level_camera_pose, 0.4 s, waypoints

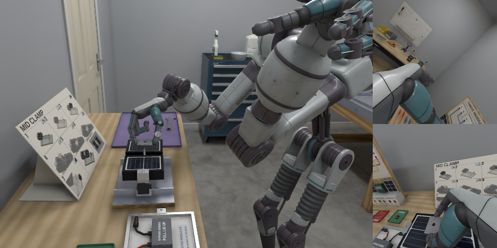R -129 438 878, 6 72 -69, -100 0 -9, 27, tips 21 25 153, 22 90 155, 9 55 79. L 157 34 422, -87 24 -43, -44 1 90, 119, tips 21 14 152, 30 -130 154, 6 -130 154. Base. Camera 612, 1 39 92, 100 -3 0
R468609469506572431400500491027t500500500i500500500m500500500 L539508356413524457456501590119t500500500i500500500m500500500 B500500500

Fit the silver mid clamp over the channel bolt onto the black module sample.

R467610470506571430400500491012t501513498i502488498
